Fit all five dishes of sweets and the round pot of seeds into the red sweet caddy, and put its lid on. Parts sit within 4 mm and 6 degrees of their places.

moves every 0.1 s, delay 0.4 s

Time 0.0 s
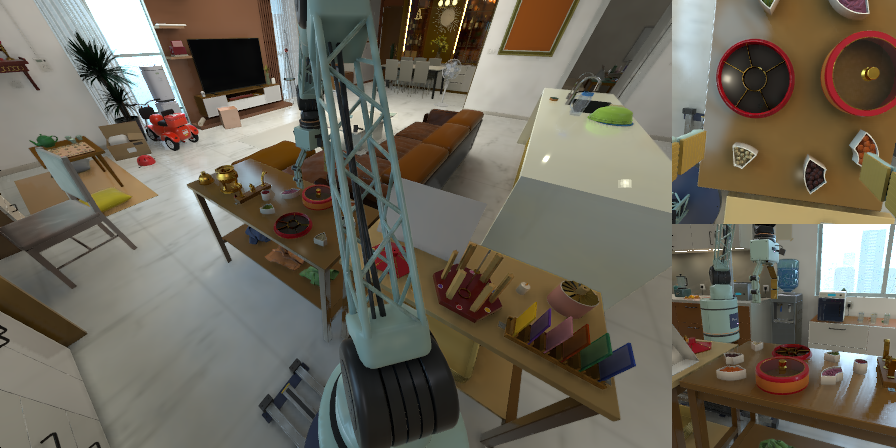C540 R475631486500600500559500581176e498484388

hold
B504500500
B515500500
B530500500
B544500500
B554500500
B557500500
B556499500
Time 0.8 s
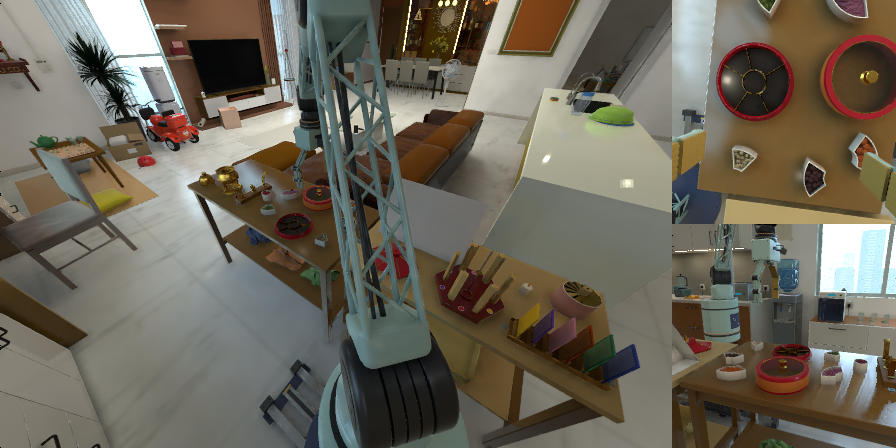C540 R475630486500600501559500581176e499484387

B549499500
B538500499
B523500500
hold
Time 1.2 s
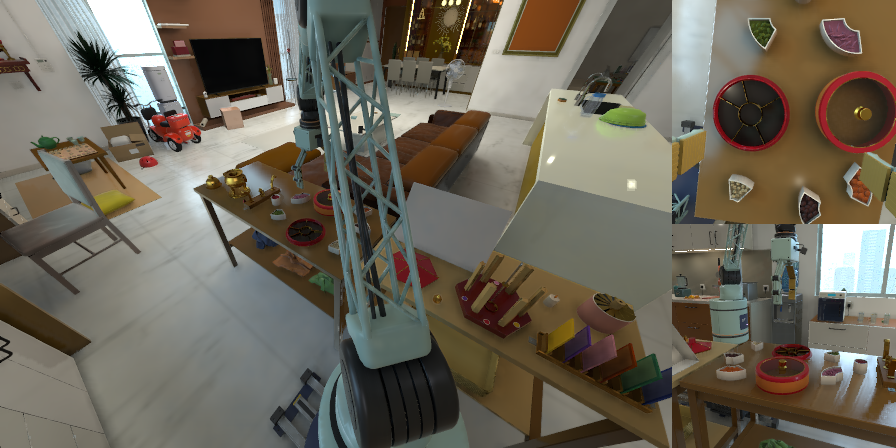C540 R475631486500600500559500581176e500484386

hold
hold
hold
hold
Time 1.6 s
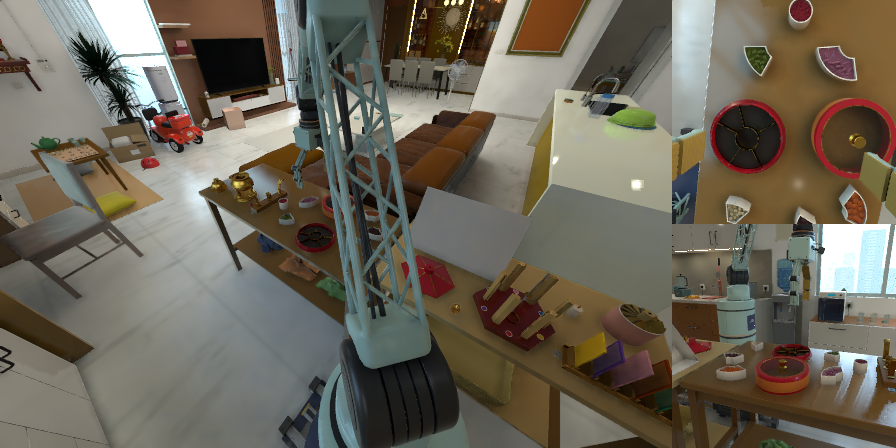C540 R475631486501600500559500581176e498485387

hold
R498502500500503500475
R495505501500508500460
R491510501500515500460
R487515502500521500460
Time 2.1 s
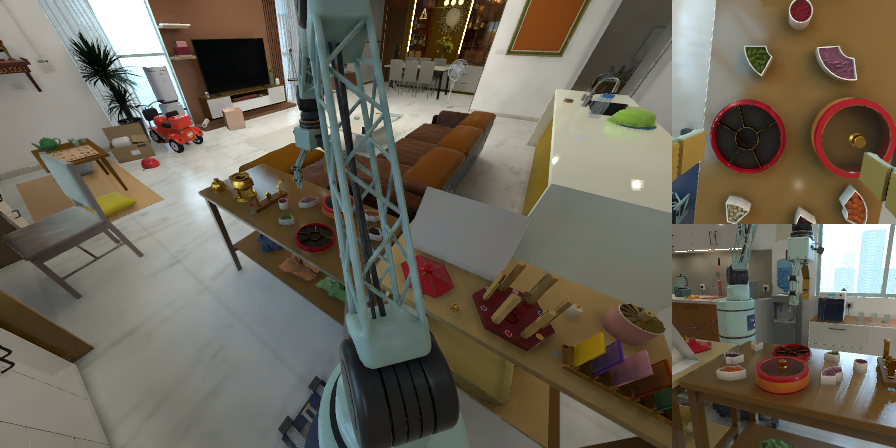C540 R475631486500600500559500581176e498484388

R483519502500528500460
R481522503500532500460
R480523503500534500460
R480522503501534500460
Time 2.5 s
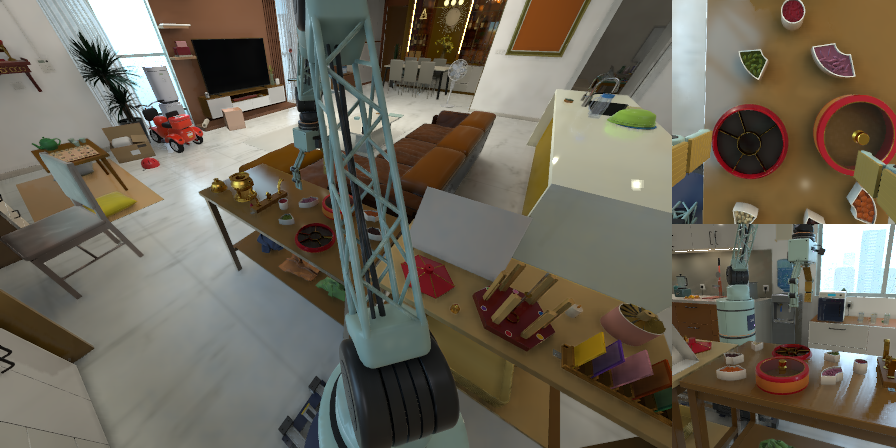C540 R473633486500600500568500573159e496486389

R479523502501534500473
R479523502501534501500
R480523502501534501500
R481523503501534501500
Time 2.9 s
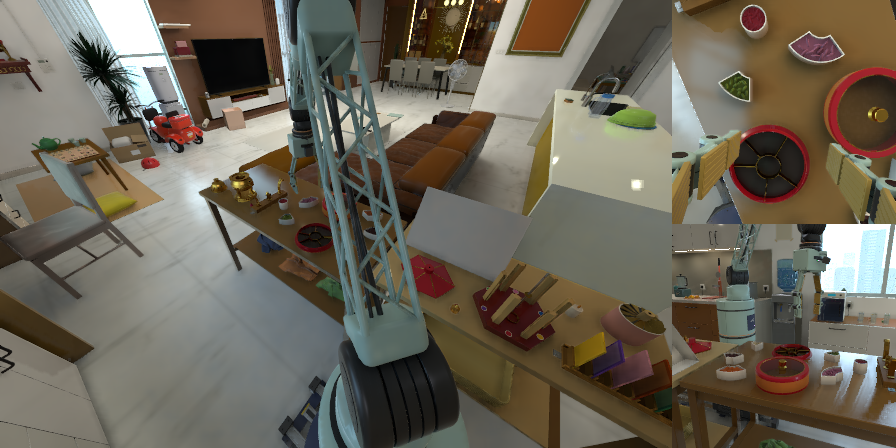C540 R466641487500600499593500537101e491491393

R479522503500534500500
R480523503500534500500
R480523503501534501500
R480522502501534501500
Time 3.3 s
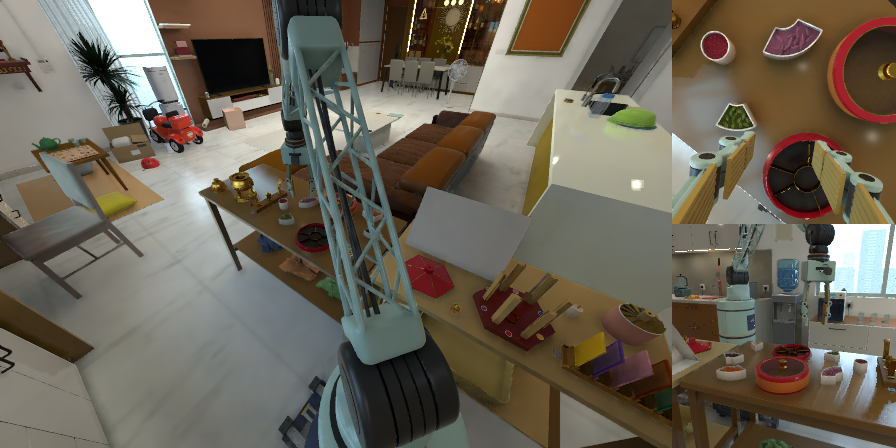C540 R457651488501600500599499488074e485497397

R479522503501534501500
R479523503501533500500
R480523502501534500500
R481522502501533501500
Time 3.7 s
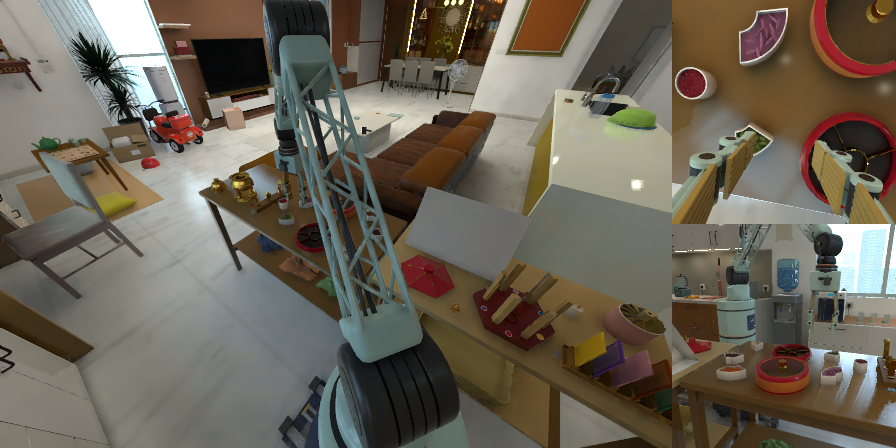C540 R449661489501600499581499441074e480504401

R483520502501530501500
R485517502501525501500
R489512502501518501500
R493507501501511501500
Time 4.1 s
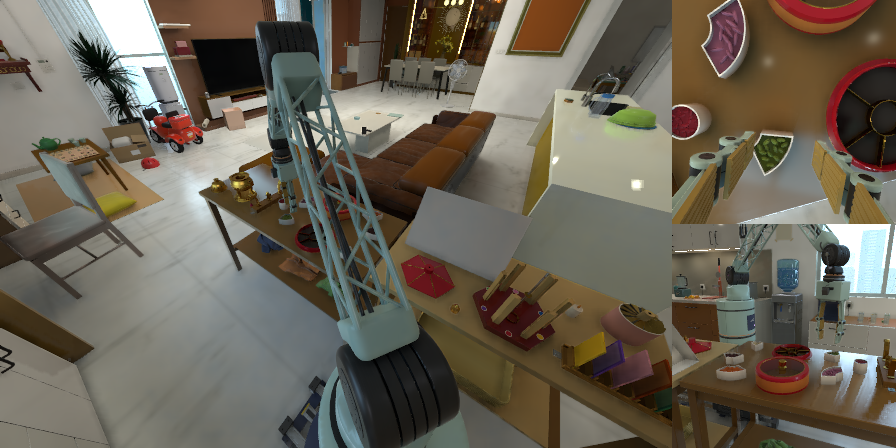C540 R439671490501600499538499407074e472514406

R497502501500505501500
R499501500
hold
hold
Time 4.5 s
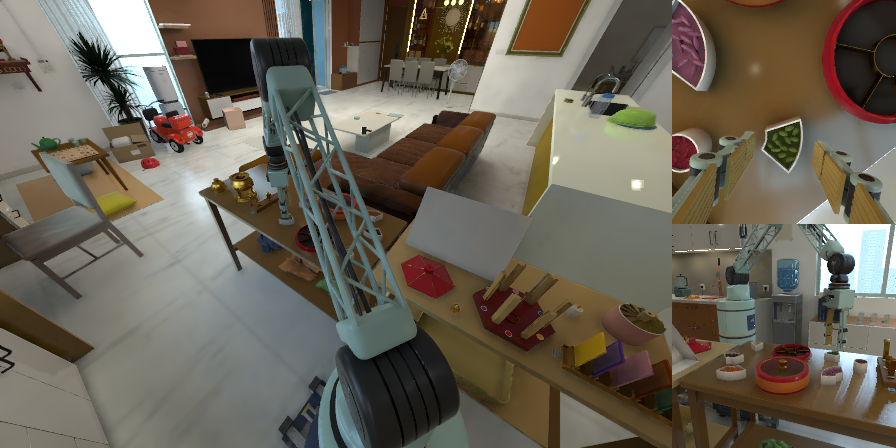C540 R434677491501600500508500400074e469518407

R500506500
R500512500
R500517500
R500518500
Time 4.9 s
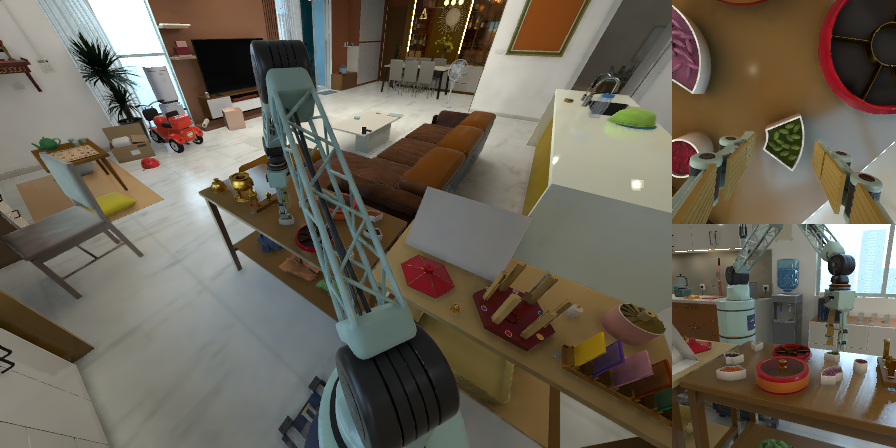C540 R433678491500600499503499400074e469518408

R500516500
R500514500501500500476
R500508500
R500504500
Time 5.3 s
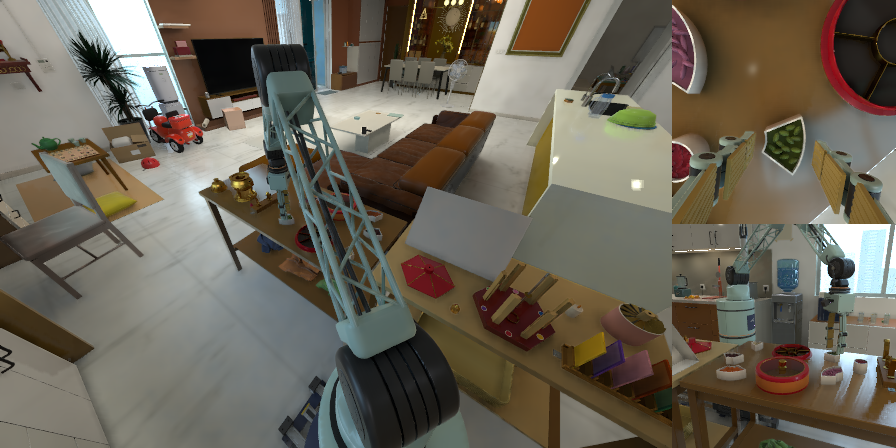C540 R433682491500600499503499400074e468521409

hold
hold
hold
hold
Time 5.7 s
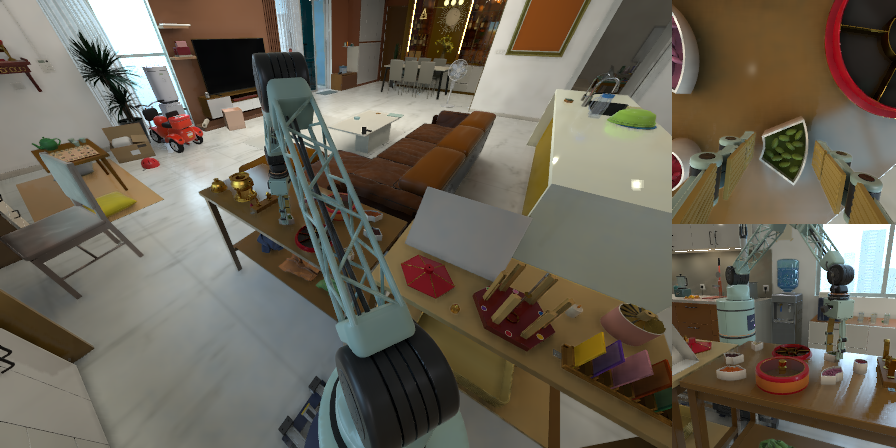C540 R433688491500600500503500400071e468524411

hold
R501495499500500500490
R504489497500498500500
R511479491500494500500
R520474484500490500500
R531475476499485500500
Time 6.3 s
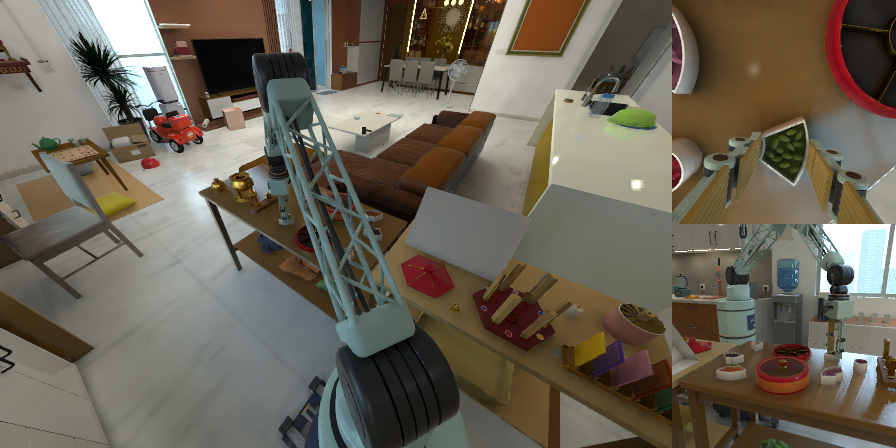C540 R434688491500600500503500400056e467524411

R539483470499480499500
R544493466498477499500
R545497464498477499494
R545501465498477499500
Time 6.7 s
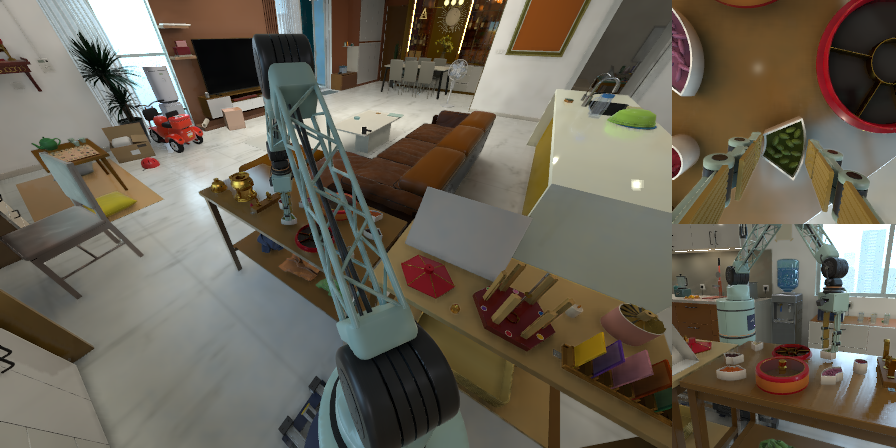C540 R439679487499600502514502401057e471516407

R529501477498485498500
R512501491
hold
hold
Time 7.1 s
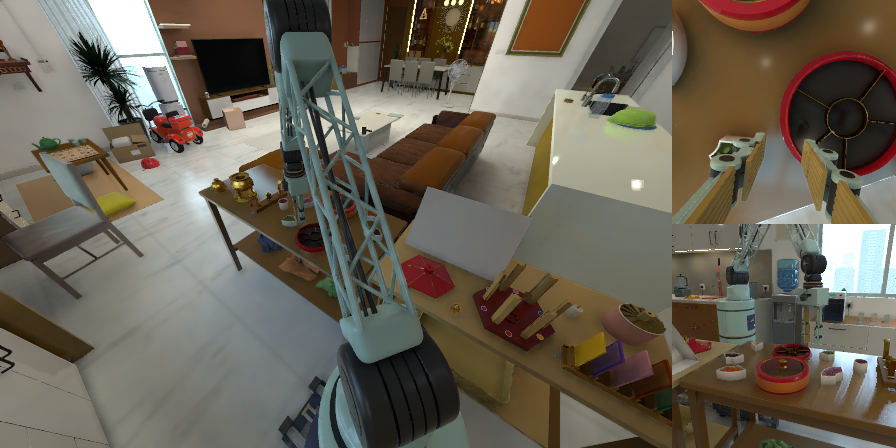C540 R457676473499600502545502411050e481502400

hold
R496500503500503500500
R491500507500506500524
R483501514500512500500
